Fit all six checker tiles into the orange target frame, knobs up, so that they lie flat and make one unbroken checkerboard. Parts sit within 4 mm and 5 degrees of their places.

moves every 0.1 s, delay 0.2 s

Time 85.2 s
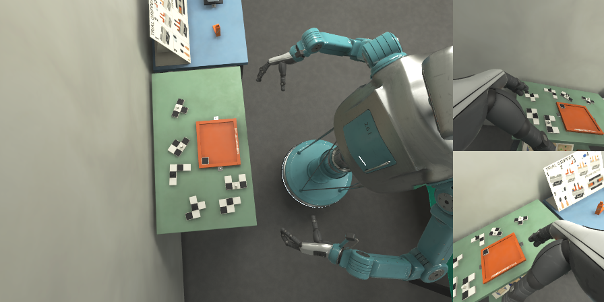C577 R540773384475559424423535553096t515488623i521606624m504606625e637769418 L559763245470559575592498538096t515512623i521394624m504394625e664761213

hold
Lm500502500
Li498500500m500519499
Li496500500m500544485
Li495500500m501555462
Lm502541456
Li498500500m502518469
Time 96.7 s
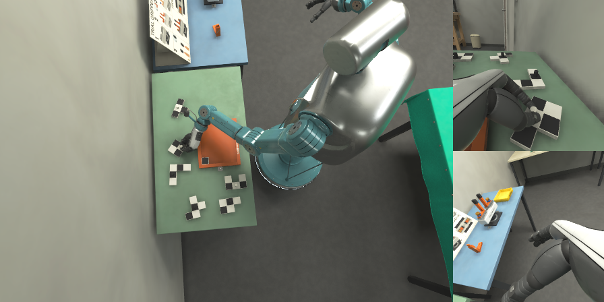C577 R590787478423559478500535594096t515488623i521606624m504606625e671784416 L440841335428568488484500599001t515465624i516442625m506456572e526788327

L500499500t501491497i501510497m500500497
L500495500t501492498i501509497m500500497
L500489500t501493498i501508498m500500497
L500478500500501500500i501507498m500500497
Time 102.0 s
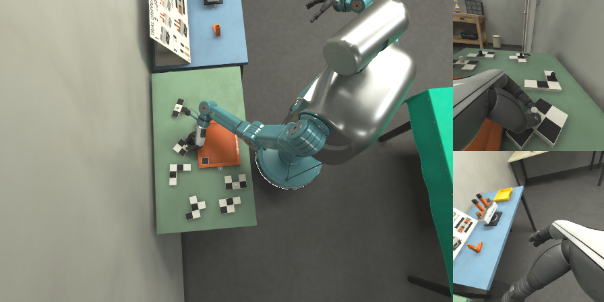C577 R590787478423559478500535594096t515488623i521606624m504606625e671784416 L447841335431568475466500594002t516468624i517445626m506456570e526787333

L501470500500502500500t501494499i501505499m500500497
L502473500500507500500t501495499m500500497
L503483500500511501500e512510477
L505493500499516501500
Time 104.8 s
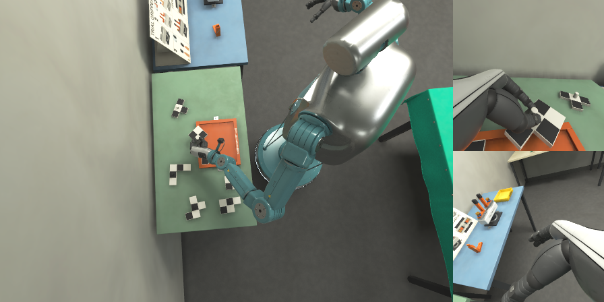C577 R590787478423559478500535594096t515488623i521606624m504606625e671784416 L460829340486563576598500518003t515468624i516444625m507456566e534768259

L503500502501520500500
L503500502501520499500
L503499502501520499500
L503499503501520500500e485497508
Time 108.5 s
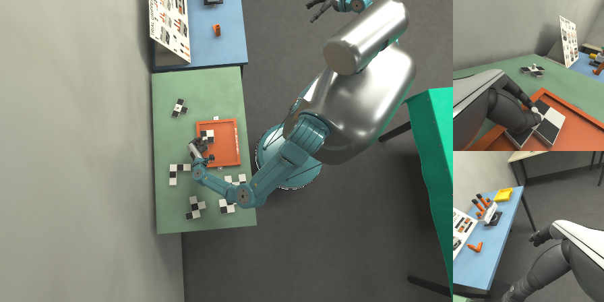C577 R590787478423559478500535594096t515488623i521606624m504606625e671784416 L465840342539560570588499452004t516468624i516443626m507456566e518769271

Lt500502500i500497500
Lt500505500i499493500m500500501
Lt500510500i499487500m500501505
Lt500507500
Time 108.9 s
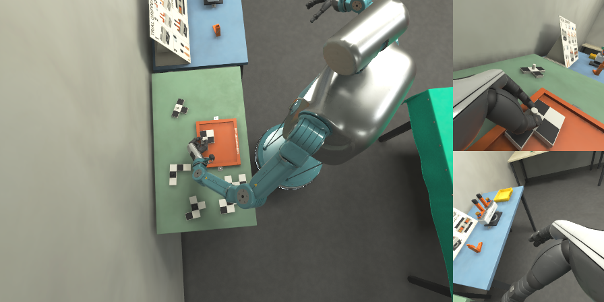C577 R590787478423559478500535594096t515488623i521606624m504606625e671784416 L466839342539560570588499452007t515471624i516441626m507456566e518769271

L500499500t500503500m500500505
L500497500m500501503
L500493500m500500502
L500487499500499500500m499500502
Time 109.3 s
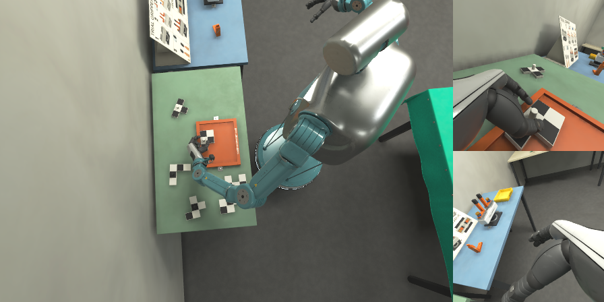C577 R590787478423559478500535594096t515488623i521606624m504606625e671784416 L465839343539560570588499452020t515478624i515429626m507457571e518769271

L499483497500497499500
L496486493500493499500
L493491490500489500500
L492496486500485501500
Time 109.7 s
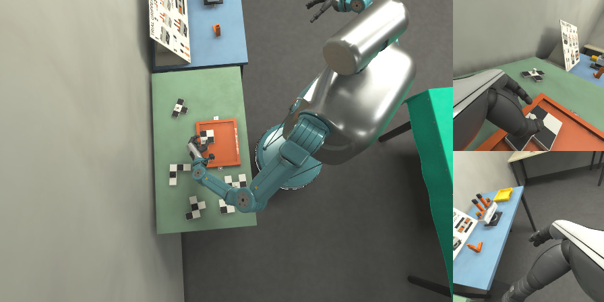C577 R590787478423559478500535594096t515488623i521606624m504606625e671784416 L465834342537560571589498454020t515478624i515428626m506457573e517765267

L490499484500482501500
L490501483500481500500
L490501483500481500500
L490500483500481500500
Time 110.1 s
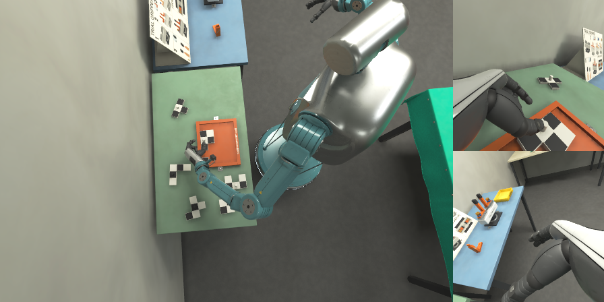C577 R590787478423559478500535594096t515488623i521606624m504606625e671784416 L460832336520560577597499476020t515478624i515428626m506457573e522763261

L491500483500481500500
L491500483500481500500
L490500484500481501500
L490500484500481501500
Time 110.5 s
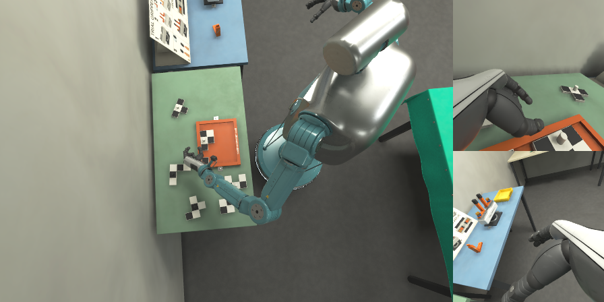C577 R590787478423559478500535594096t515488623i521606624m504606625e671784416 L455832329498560580600499503020t515478624i515428626m506457573e530765258

L490501484500481500500
L490500485500481500500
L490500485500481500500e515514508
L490500485500482501500e513514510
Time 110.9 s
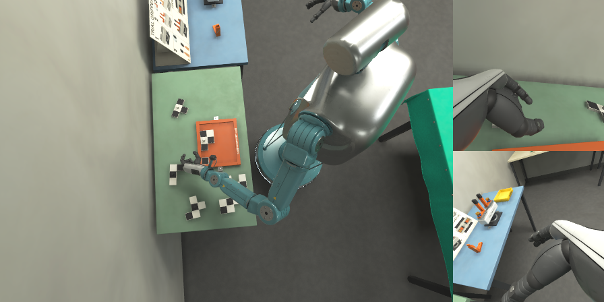C577 R590787478423559478500535594096t515488623i521606624m504606625e671784416 L450832322476560576595499531020t515478624i515428626m506457573e538770258

L490500485500481501500
L490500485500481500500
L489500485500481500500
L489500485499481500500
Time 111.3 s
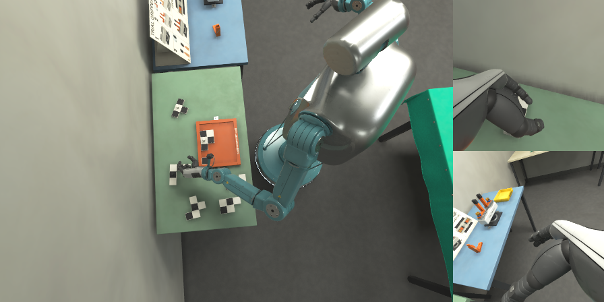C577 R590787478423559478500535594096t515488623i521606624m504606625e671784416 L445832315456560567583499555020t515478624i515428626m506457573e544776262

L490501486499481500500
L489500486500481500500
L489500485500481500500e499514522
L489500485499481501500e496512523
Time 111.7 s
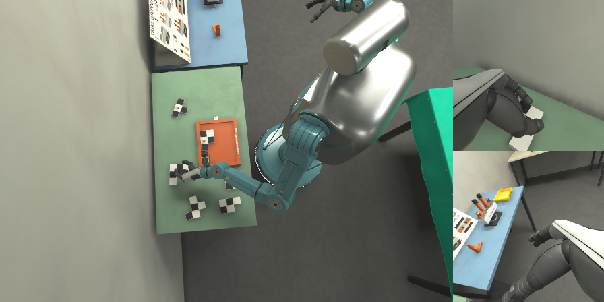C577 R590787478423559478500535594096t515488623i521606624m504606625e671784416 L440832308440561552565499576020t515478624i515428626m506457573e547783270

L490501487499482500500e494512524
L491502489500485500500
L493505491500488500500
L495509494500492500500
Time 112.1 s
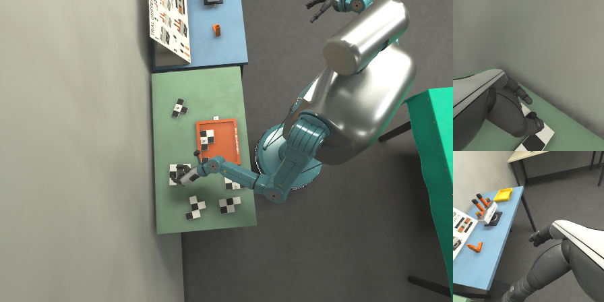C577 R590787478423559478500535594096t515488623i521606624m504606625e671784416 L435832302428561534543500590020t515478624i515428626m506457573e546788280

L498511498
L500509499
L500506500
hold
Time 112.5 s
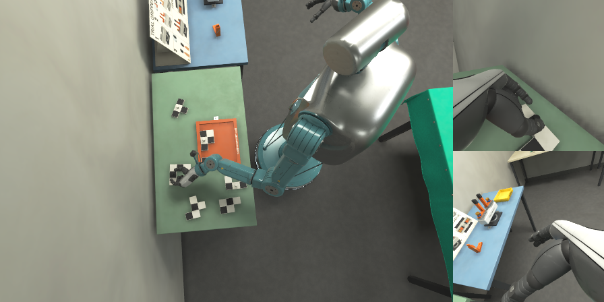C577 R590787478423559478500535594096t515488623i521606624m504606625e671784416 L433836299425561528535500594020t515478624i515428626m506457573e544791286

hold
hold
L498502501t500496500i500505500
L497505502t500495500i500506500
L495508503t500495500i500506500
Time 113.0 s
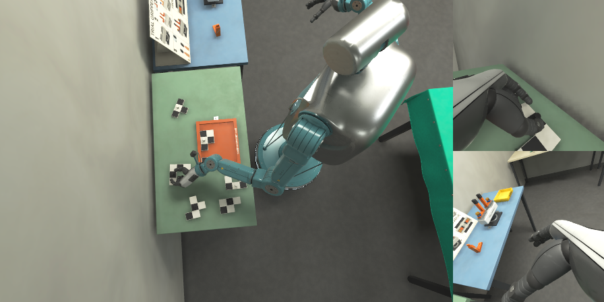C577 R590787478423559478500535594096t515488623i521606624m504606625e671784416 L433837299425561528535500594020t515478624i515428626m506457573e544791287

L494509503t500496500i500507500
L496508502t500496500i500507500
L498505501t500496500i501507500
L499503500t500496500i501507500
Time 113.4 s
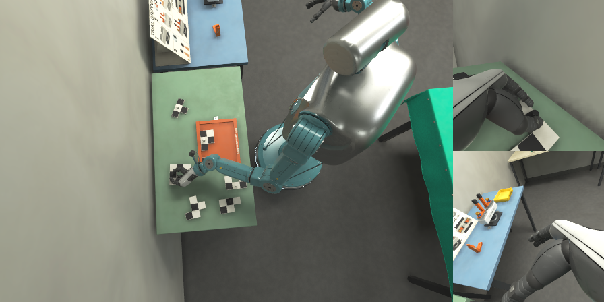C577 R590787478423559478500535594096t515488623i521606624m504606625e671784416 L431840300425561528535500594011t515472624i515435626m506457573e542791289

Lt500496500i501507500m500500501
L500500500499500500500t500496500i501507499
Lt500498499i501504498
Lt500494498i501507497m500500498
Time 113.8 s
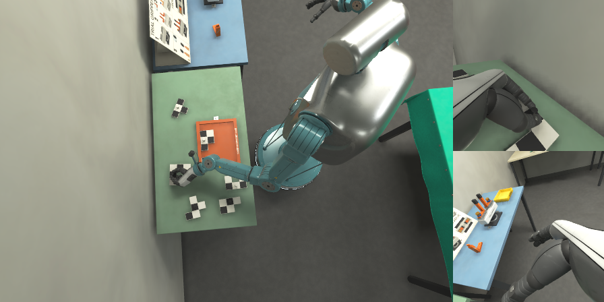C577 R590787478423559478500535594096t515488623i521606624m504606625e671784416 L431841300425560528535500594003t516468625i516443626m506457574e541792290

Lt500489497i501510496m501500497
Li501511496
Lt501489497m500500497
Lm500500497
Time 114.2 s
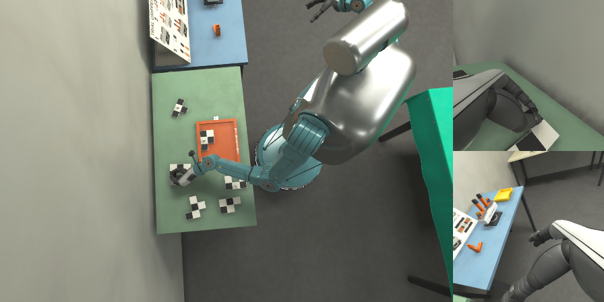C577 R590787478423559478500535594096t515488623i521606624m504606625e671784416 L431842300425561527535500594002t515468624i516444626m506457573e541792291

Lm500500497
L500499500t501491497m500500497
L500495500t501492498i502509497m500500497
L500489500t501493498m500500497
L500478501t501493498i501508498m500500497e503496488
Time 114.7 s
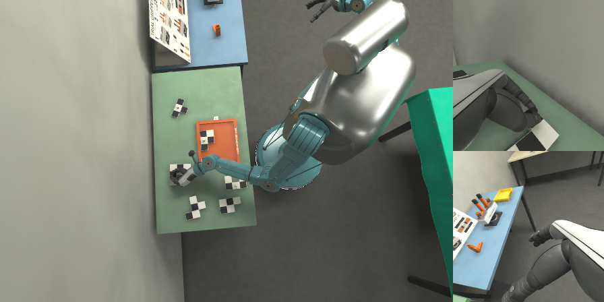C577 R590787478423559478500535594096t515488623i521606624m504606625e671784416 L431841300425561527535500594002t515467624i516444626m507457568e541792291

L502469503500502500500i501507498e504494483
L506473508500506500500t501494498m500499498
L510483513500511500500i501506498m500499499
L514493520500516499500m500499500
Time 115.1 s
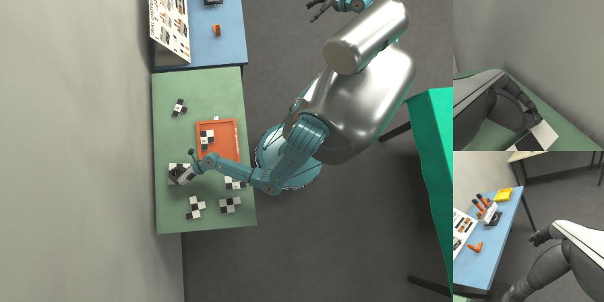C577 R590787478423559478500535594096t515488623i521606624m504606625e671784416 L431833301426561528536501593002t515468624i516445626m507457565e542790286

L516497524500518499500i500505498m500500501
L517499525500519499500e506489477
L517500525500520499500t502494499e502487476
L517500525499520499500m500500501e500486477
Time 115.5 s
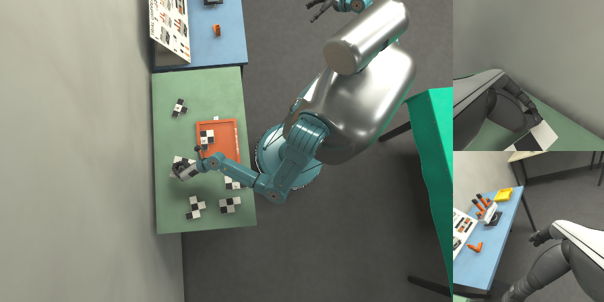C577 R590787478423559478500535594096t515488623i521606624m504606625e671784416 L437828309433562542554500584003t515468624i516445626m507455564e546788278

L518500525499520499500e498486480
L518500526499520499500e495485481
L517500526500520499500e491484482
L516500525500520499500e488484484
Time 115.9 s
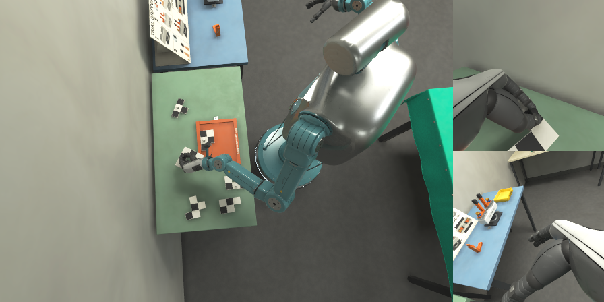C577 R590787478423559478500535594096t515488623i521606624m504606625e671784416 L445829320449563558575501566003t515468624i516445626m507456565e547782269

L516499526499520499500e485484486
L517500526499520499500e483484488
L517500526499520499500e481484491
L516500526499519500500e478484493
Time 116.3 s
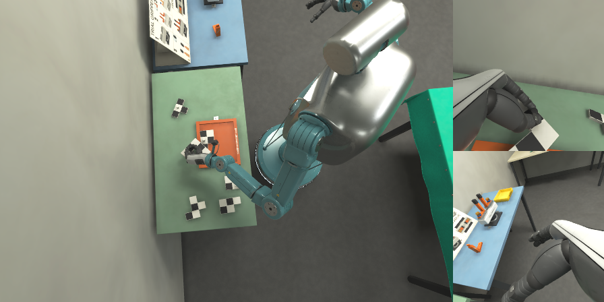C577 R590787478423559478500535594096t515488623i521606624m504606625e671784416 L453829332468564570591500541003t515468624i516445626m507456566e542776263

L516499527499519500500e476484496
L516499527499520499500
L516499527499520499500
L516500527499520500500
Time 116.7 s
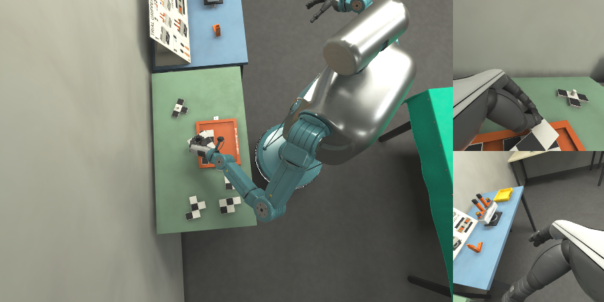C577 R590787478423559478500535594096t515488623i521606624m504606625e671784416 L461829343489566575599501515003t515468624i516445626m507456566e534770260

L516500527500519500500
L514502523500517499500
L512505518499514499500
L507511511499509500500
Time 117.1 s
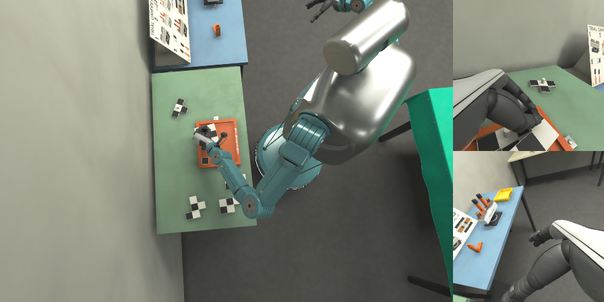C577 R590787478423559478500535594096t515488623i521606624m504606625e671784416 L469829355510567574599500486003t515468624i516445626m507456566e523764262

L504515505
L502513502500501500500t503493498i501504499
L500509500
hold
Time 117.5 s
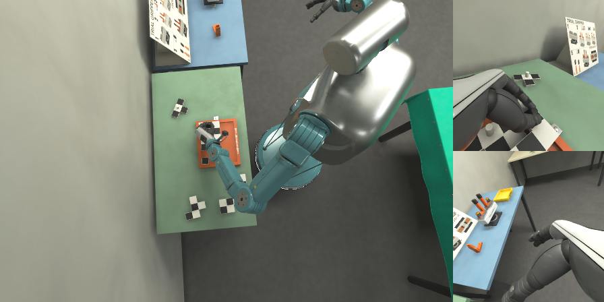C577 R590787478423559478500535594096t515488623i521606624m504606625e671784416 L473833360521567571596500472003t515468624i516445626m507456566e517764266

hold
hold
L500500500
L500501500500501500500
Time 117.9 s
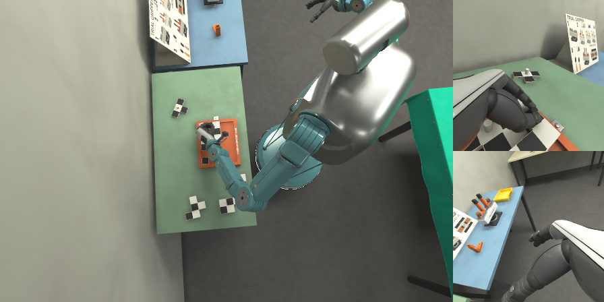C577 R590787478423559478500535594096t515488623i521606624m504606625e671784416 L473835360521567571596500472003t516467624i516444626m507456566e518766267

L499502499
L499502499500502499500
L500503499
L499503500
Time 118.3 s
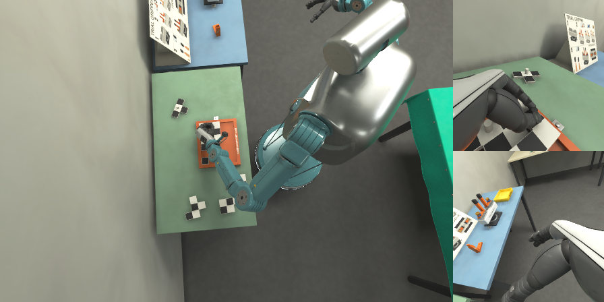C577 R590787478423559478500535594096t515488623i521606624m504606625e671784416 L473836360522567571596500471003t516467624i516444626m507456566e517766268

L501505500
L500505500
L500505500
L500504500
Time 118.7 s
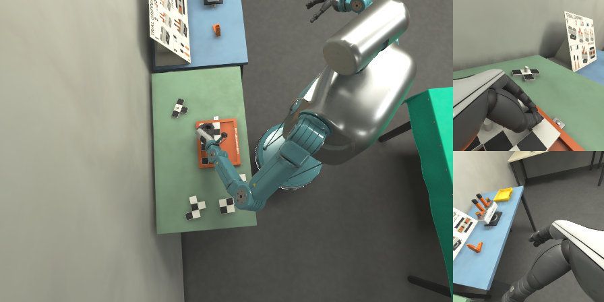C577 R590787478423559478500535594096t515488623i521606624m504606625e671784416 L473838360523567571595499470003t516467624i516444626m507456566e517766268

L500504500t500494499i500506498
L500503500
hold
hold
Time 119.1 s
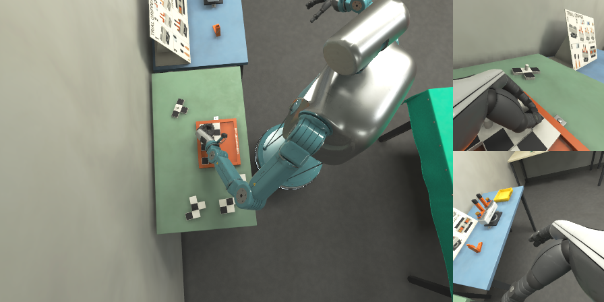C577 R590787478423559478500535594096t515488623i521606624m504606625e671784416 L472839360523567571595499470003t516468624i516444626m507456566e517767269

Lt501496499i501504499
L500500500t500499500i500501500
Lt500501500i500499500
Lt500501500i500499500
Lt500502500i500498500
Lt500503500i499498500
Lt500505500i499493500m500500501
L500499500t500510500i499487500m500502504
Lt500508500m500501504
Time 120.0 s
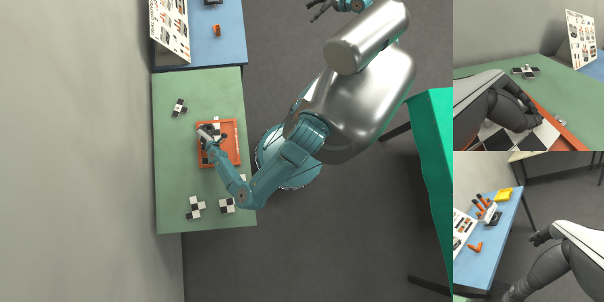C577 R590787478423559478500535594096t515488623i521606624m504606625e671784416 L473840360523567571595499470007t515471625i516441626m507456566e517767269

L500497500t500504499i500493499m500501504
L500494500m500501503
L499487501500499500500t500499500m500500502
L495483503500497500500m500500502
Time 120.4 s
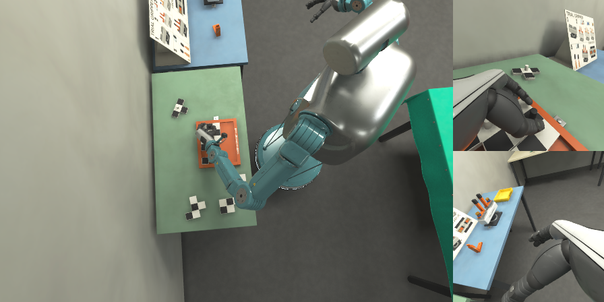C577 R590787478423559478500535594096t515488623i521606624m504606625e671784416 L473839360523567571595499470020t515479624i515430625m507457570e517767269

L485486508501493500500
L475491514501488500500m500499502
L467496520501484500500
L463499522502481500500
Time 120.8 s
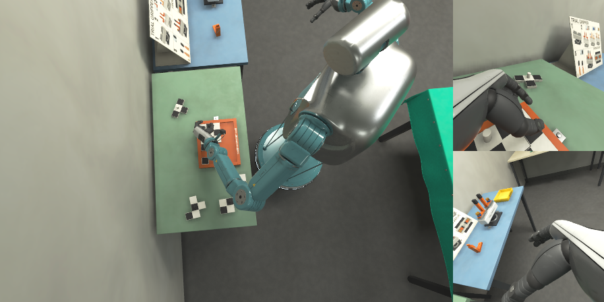C577 R590787478423559478500535594096t515488623i521606624m504606625e671784416 L468833362518567573597499477020t515478625i515429625m507457573e516765268

L461500523502480501500e502527534
L461501523501480501500e501526539
L460500524501480501500e502525545
L463501523501481501500e503522549
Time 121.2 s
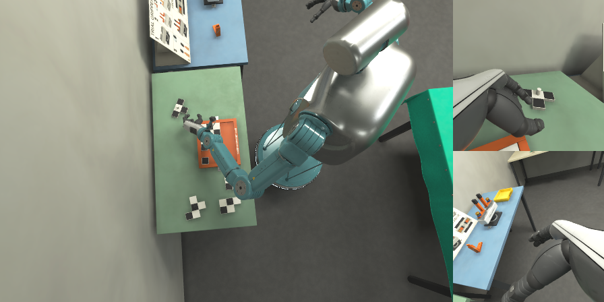C577 R590787478423559478500535594096t515488623i521606624m504606625e671784416 L452832372498565576600500503020t515478625i515429625m507456574e516774279

L467502520501483501500e503517548
L474505516501486501500e503512542
L485509510500491501500
L494511504
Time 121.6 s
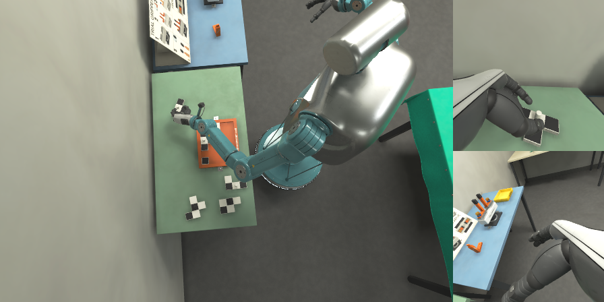C577 R590787478423559478500535594096t515488623i521606624m504606625e671784416 L436833381478563574596500528020t515478625i515429625m507456574e517783298

L498509501
L500506500
hold
hold
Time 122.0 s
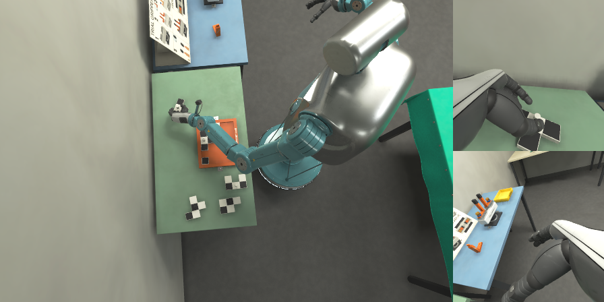C577 R590787478423559478500535594096t515488623i521606624m504606625e671784416 L433837383474563573594500533020t515478625i515429625m507456574e518785307

hold
L499503502t500496500i500503500
L498506504t500495500i500504500
L498508505500499500500t500495500
L498509505t500495500i500504500
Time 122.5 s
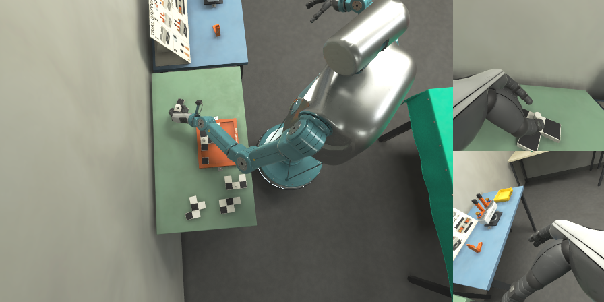C577 R590787478423559478500535594096t515488623i521606624m504606625e671784416 L433837383474563573594501533019t516477625i515429625m507456574e518785308

L498508504t500495500i500504500
L499505502t500496500i500504500
L500502501500500499500t499496500i500504500
L500501500t499495500i500504500
